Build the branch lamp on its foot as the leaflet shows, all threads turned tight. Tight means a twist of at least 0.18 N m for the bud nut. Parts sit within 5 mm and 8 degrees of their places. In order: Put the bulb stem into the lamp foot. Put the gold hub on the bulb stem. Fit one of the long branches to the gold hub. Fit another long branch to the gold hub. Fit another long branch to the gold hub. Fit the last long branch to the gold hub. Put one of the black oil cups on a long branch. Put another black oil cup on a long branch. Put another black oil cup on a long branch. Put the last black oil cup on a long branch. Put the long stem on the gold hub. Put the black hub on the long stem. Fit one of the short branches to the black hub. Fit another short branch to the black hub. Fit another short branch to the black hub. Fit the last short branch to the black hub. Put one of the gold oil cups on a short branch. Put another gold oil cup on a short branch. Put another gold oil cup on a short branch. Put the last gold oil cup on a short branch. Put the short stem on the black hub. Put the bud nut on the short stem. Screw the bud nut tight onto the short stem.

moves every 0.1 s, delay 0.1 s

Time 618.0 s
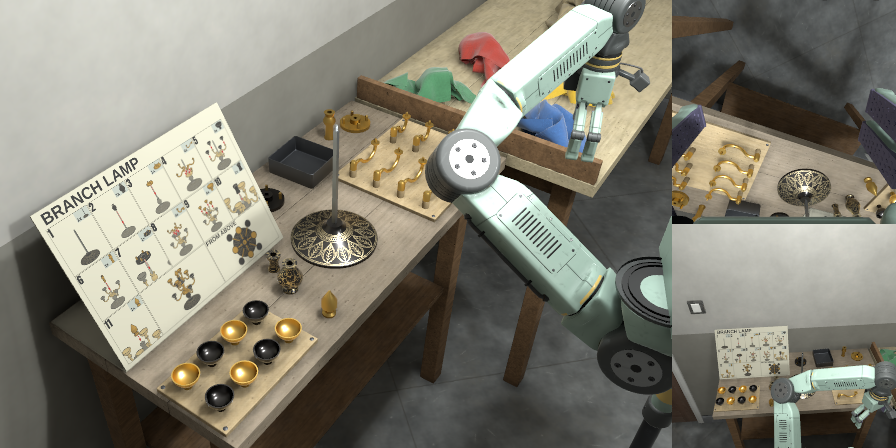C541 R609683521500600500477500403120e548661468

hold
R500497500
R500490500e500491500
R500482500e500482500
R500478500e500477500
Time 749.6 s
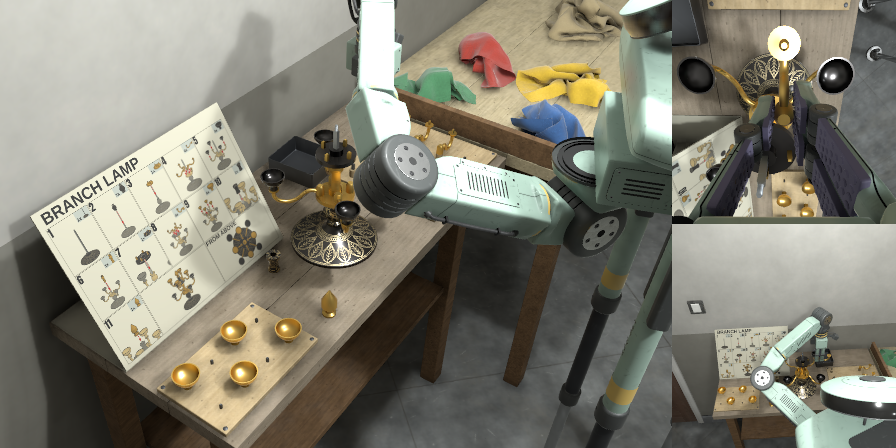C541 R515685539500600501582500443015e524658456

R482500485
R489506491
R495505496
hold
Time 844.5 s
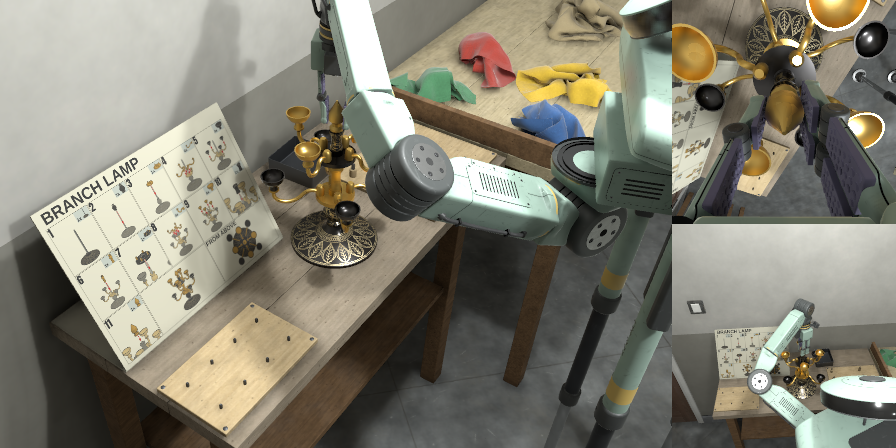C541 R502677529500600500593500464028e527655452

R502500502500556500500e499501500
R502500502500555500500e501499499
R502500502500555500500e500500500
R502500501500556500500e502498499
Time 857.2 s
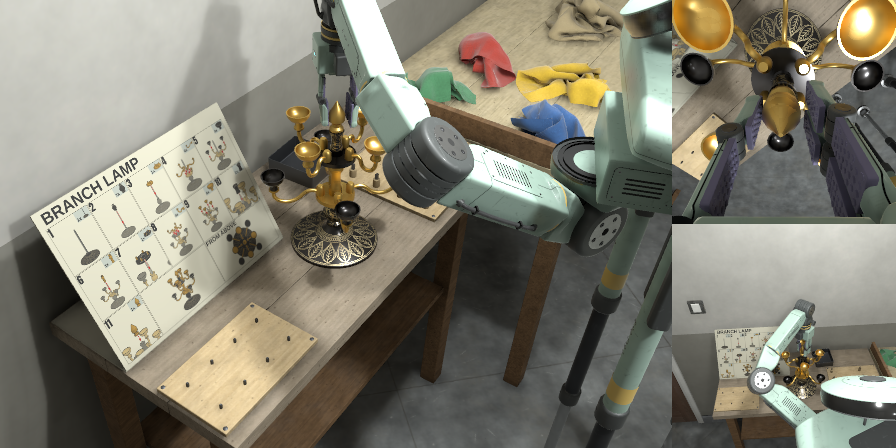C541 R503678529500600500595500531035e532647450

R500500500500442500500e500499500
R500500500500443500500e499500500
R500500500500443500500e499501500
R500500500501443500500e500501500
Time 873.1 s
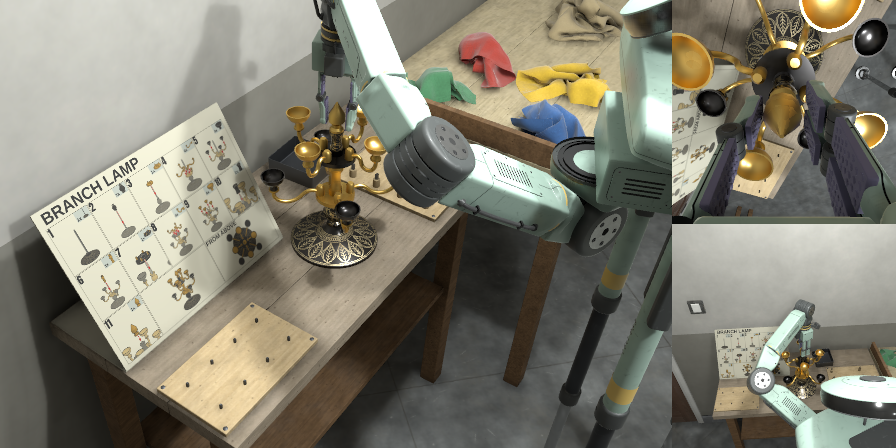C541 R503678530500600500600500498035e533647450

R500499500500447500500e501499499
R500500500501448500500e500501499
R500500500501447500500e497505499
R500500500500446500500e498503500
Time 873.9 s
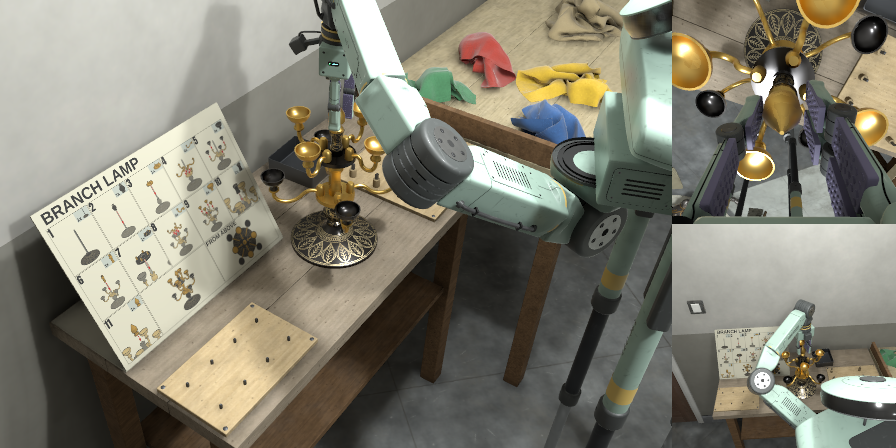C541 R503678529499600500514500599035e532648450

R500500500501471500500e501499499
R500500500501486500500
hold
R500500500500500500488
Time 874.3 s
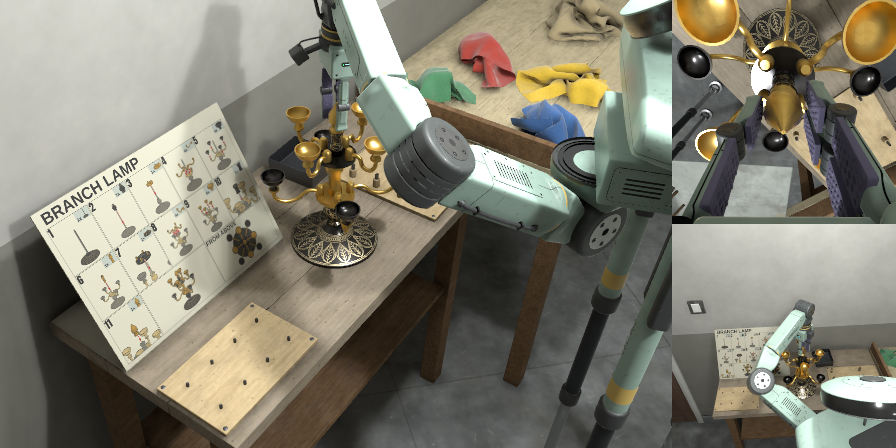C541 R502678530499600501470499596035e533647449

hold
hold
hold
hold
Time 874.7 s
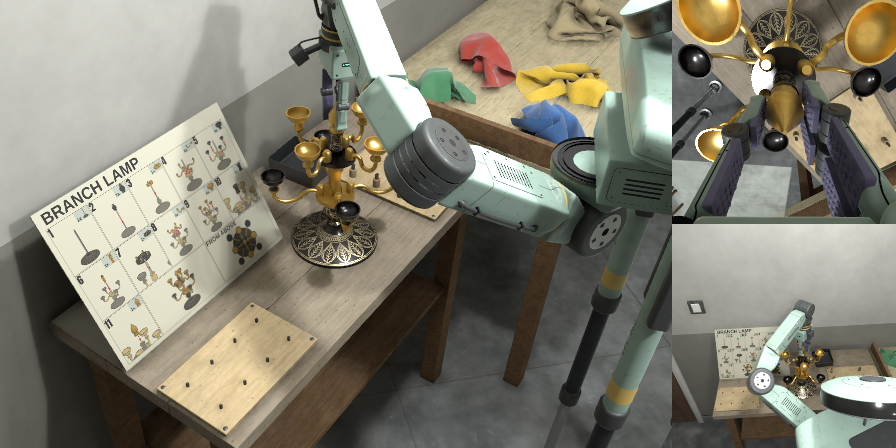C541 R503678529499600501471499596029e533647449

hold
R500500501500500500494
R500500501500510500500
R500500501500525500500
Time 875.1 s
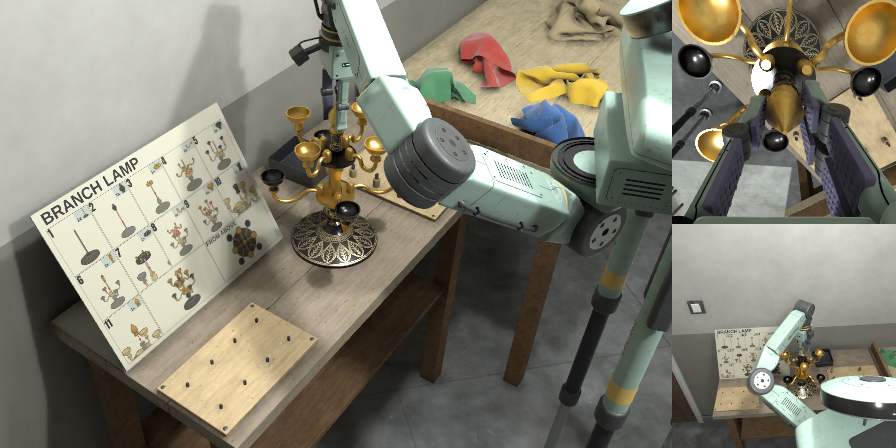C541 R503678529499600501472499596028e533647449

R500500501499540500500
R500500501499549500500
R500500501500554500500
R500500501500556500500e493511503
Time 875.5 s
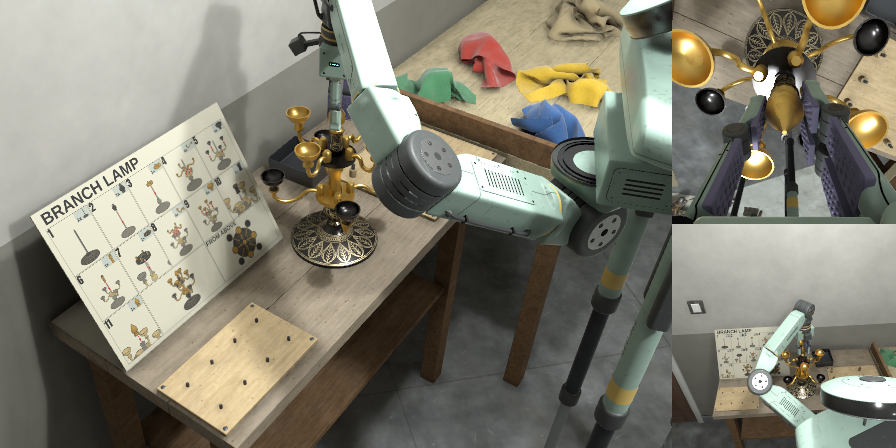C541 R503678529499600500530500595028e529652450

R500500502500556500500e499501502
R500500502500557500500e499500501
R500500502500557500500e498501502
R501500502500557500500e498502502
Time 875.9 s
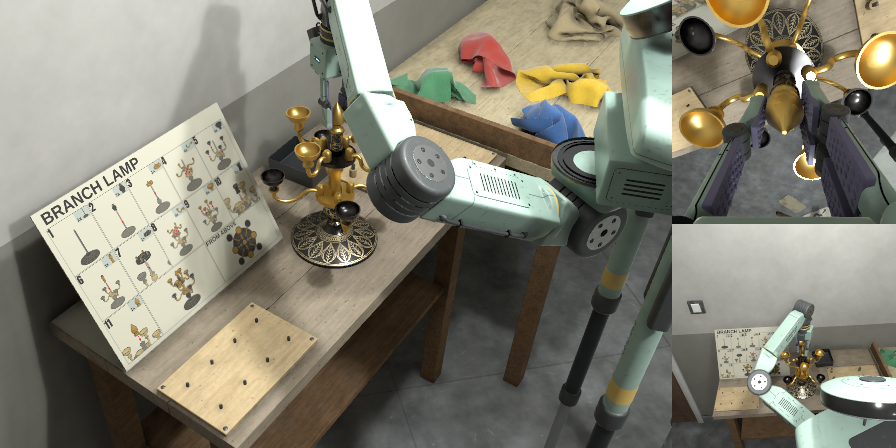C541 R502678529500600500589500545028e527655451

R501500502500557500500e501499501
R501500502500557500500e500500501
R501500502500553501500e501497500
R502500502500545501500
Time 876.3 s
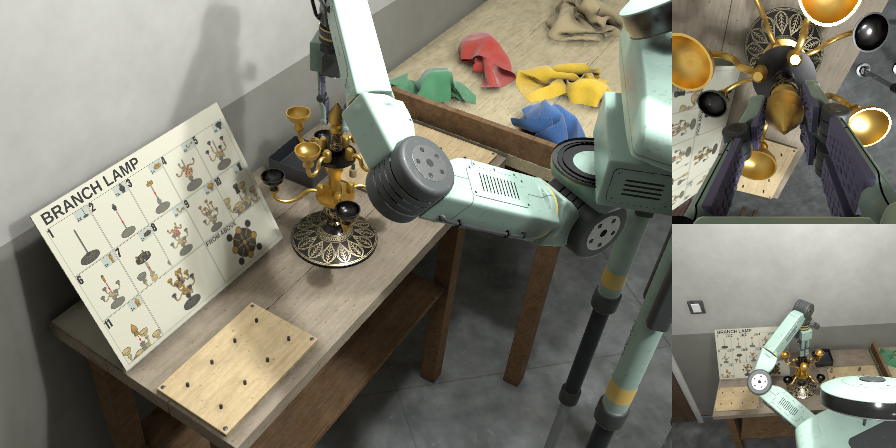C541 R502678529500600500594500467028e527655451

R502500502500539500500e500500500
R502500502500533500500e503496499
R502500502500530500500
R502500502500529500500
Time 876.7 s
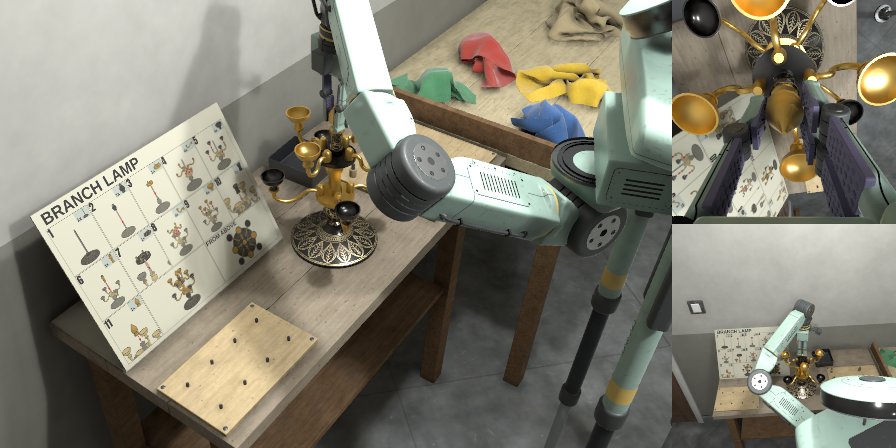C541 R502678529499600500561500421028e527655451

R502500501500529499500e498503501
R503500501500529499500e503496498
R503500501500529499500
R503500501500528499500e498502501
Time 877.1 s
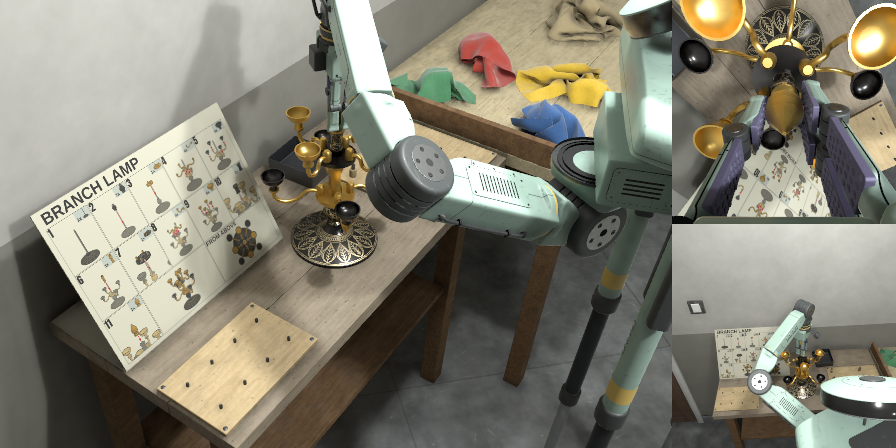C541 R502678529499600500525500403028e527656451

R503500501500529499500e502497499
R502500501500529500500
R502500500500525500500
R502500500500517499500
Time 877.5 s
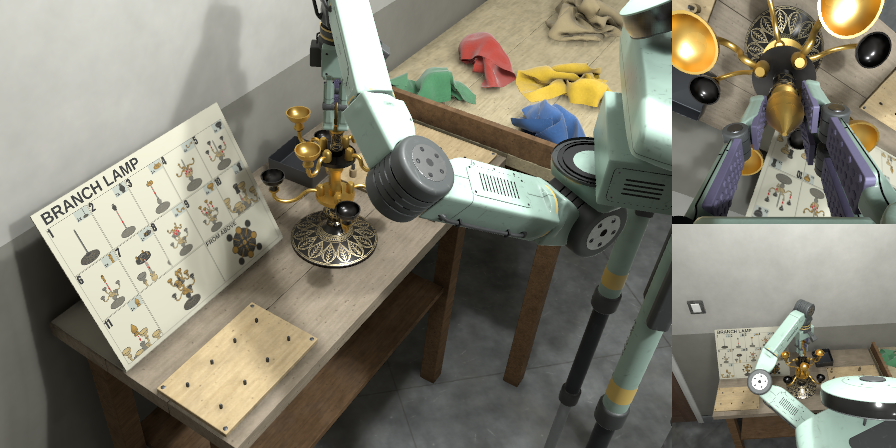C541 R502678529499600500490500400028e527655451

R500500500500495500500
hold
hold
R499500500500499500500
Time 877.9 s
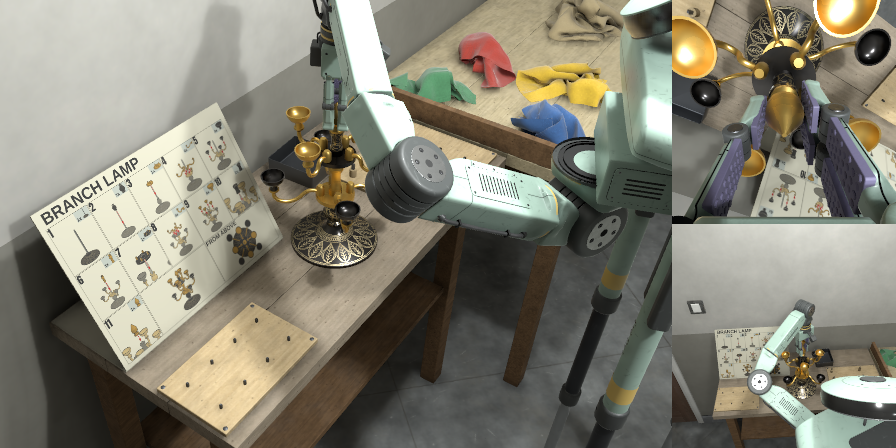C541 R502678529499600500491500400028e527656451

hold
R499500500500501500490
R499500500500506500500
R499500500500511500500
R499500500500511500500e501499500
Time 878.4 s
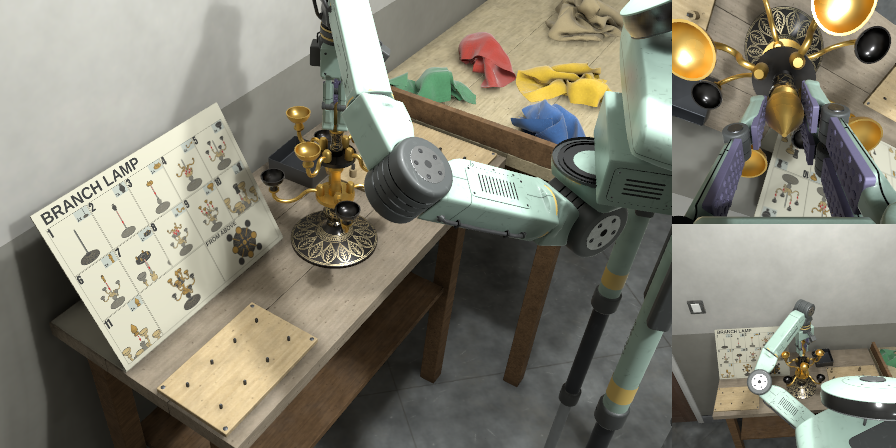C541 R502678529499600500486500401028e526656452

R499500500500509500500
hold
hold
R499500500500506500500
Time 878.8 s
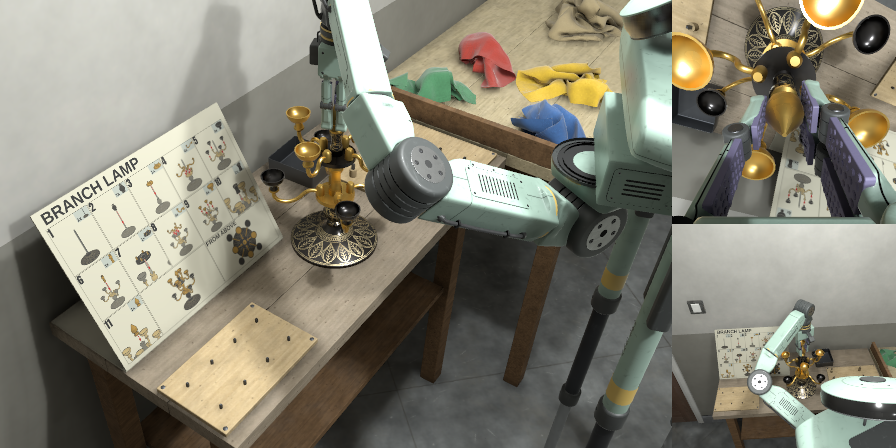C541 R502678529499600500477500403028e527656452

R499500500500511500500
R499500500500511500500
R499500500500509500500
R499500500500506500500
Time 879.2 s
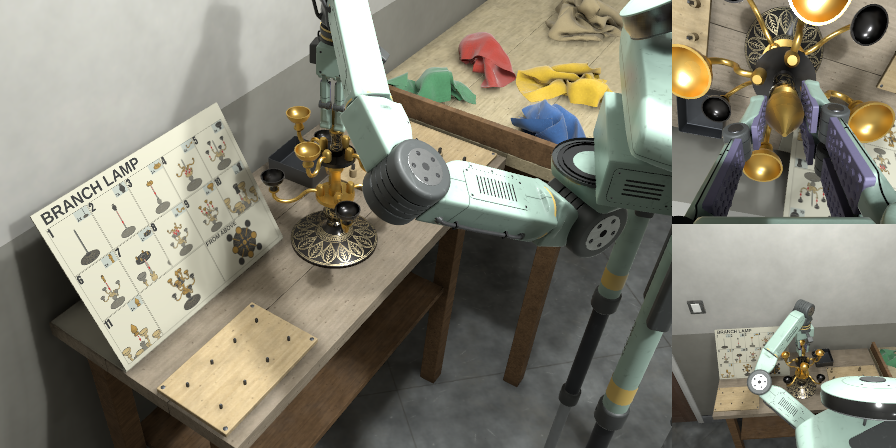C541 R502678529499600500467500406027e526657452

hold
hold
R500500500500500500500
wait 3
R500500500500500500518
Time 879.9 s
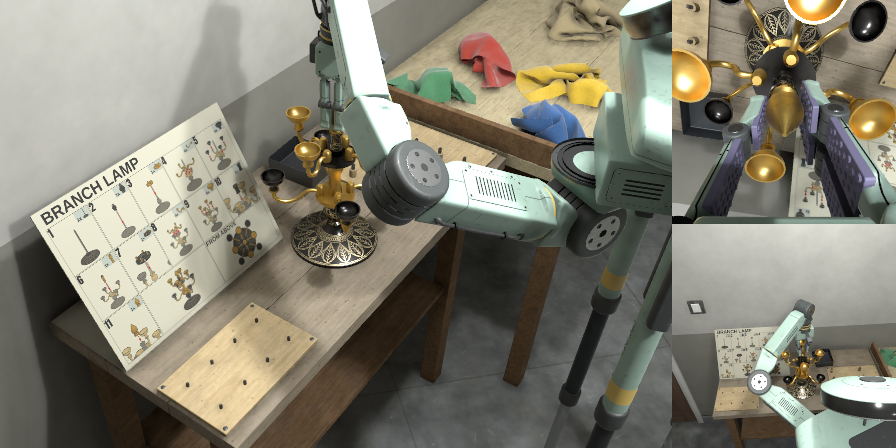C541 R502678529500600500464500407027e526658452

hold
hold
hold
hold
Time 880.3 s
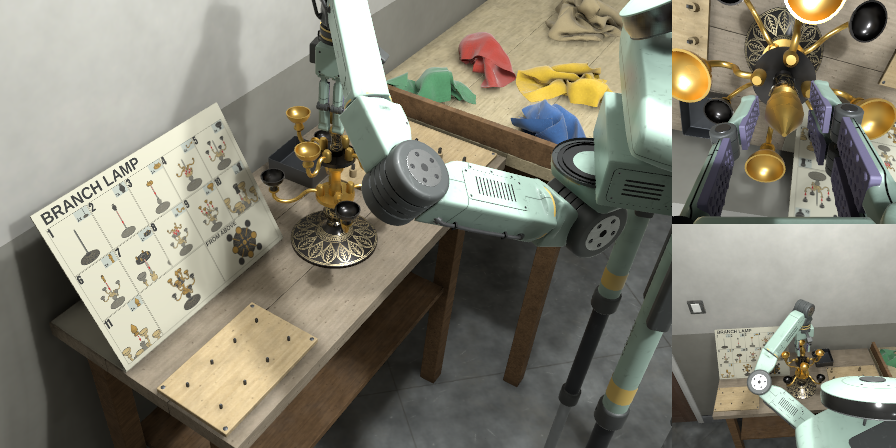C541 R502678529500600500464500407045e526658452

hold
hold
R500493500500502500500e504491500
R500485500500502501500e510481500
R503479499501501503500e513479497
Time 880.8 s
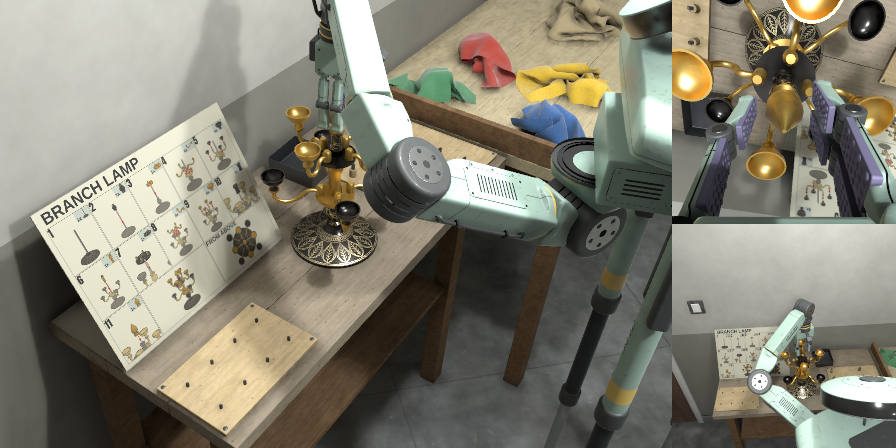C541 R502676529500600500463500407046e526656452

R508476496503500506500
R519475490505500511500
R532476485507500516500
R541478481508500518500
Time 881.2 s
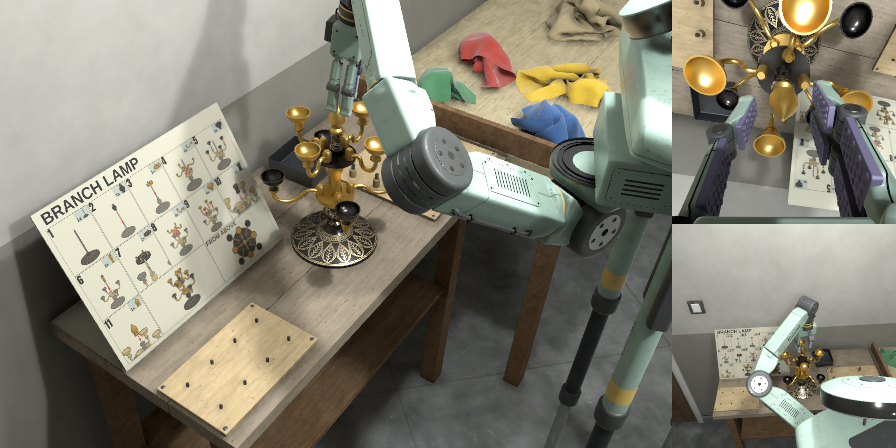C541 R510665526484598507462500407046e535648444

R543480480508500517500
R539484483507500515500
R533486486506500512500
R524489489504500509500
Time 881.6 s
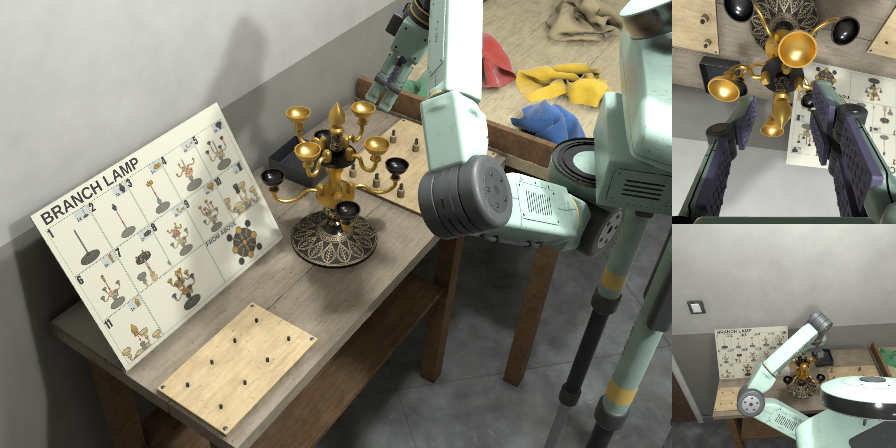C541 R525658519463591516462501407046e543648432

R515492492503500505500
R508495496502500502500
hold
R500500500500500500500
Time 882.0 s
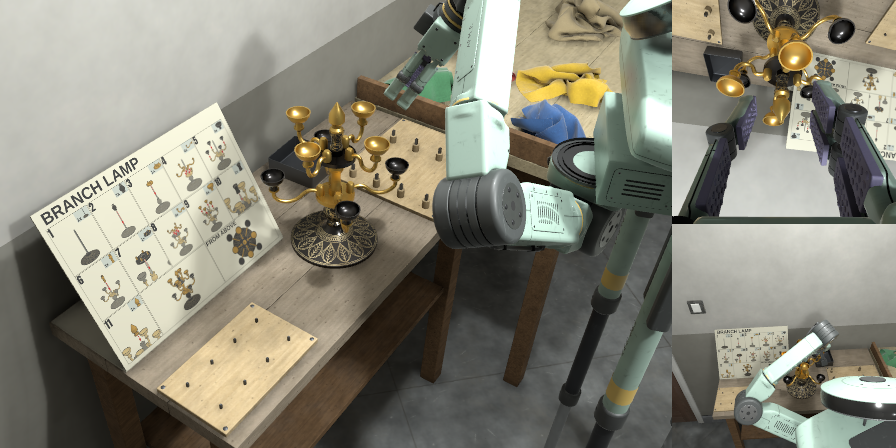C541 R530655516457588520462503407046e547649427

hold
hold
hold
hold
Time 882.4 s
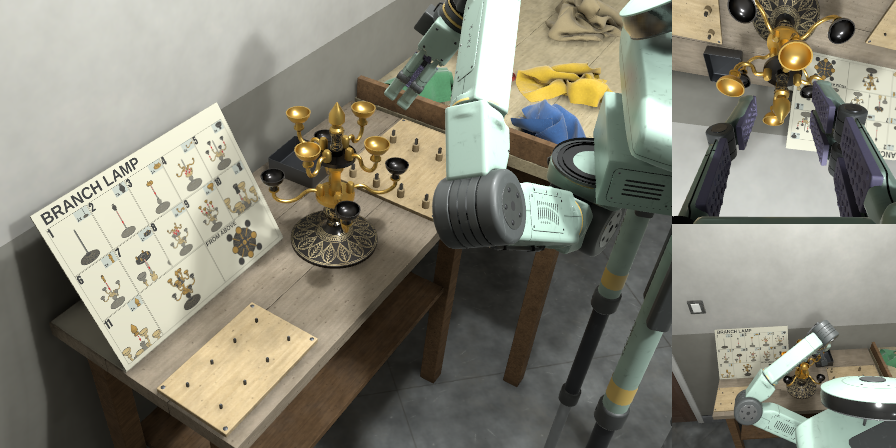C541 R530655516456588520462503407046e547649427

hold
hold
hold
hold
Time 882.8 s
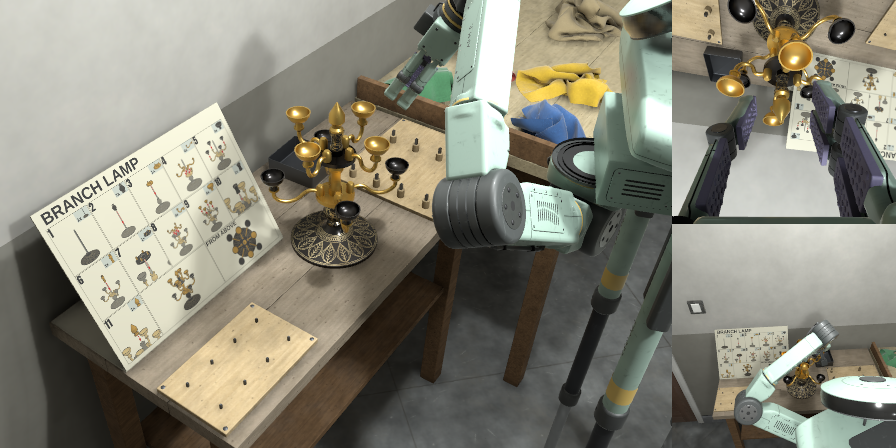C541 R530655516457588520462503407046e547649427

done
